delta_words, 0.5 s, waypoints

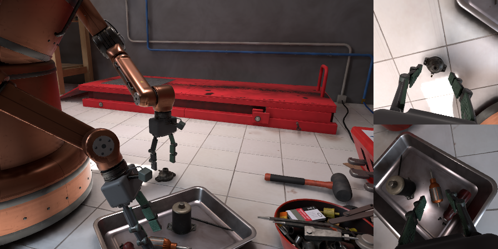R -88 479 551, 42 91 -6, -14 0 -99, 62. L -87 464 937, -1 100 0, -71 0 -70, 82. Camera 535, 0 31 95, 100 -1 0

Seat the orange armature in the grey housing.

R right 11 down 24 near 2 tipaway 0 close 51 L right 6 down 44 near 1 cw 3 close 46
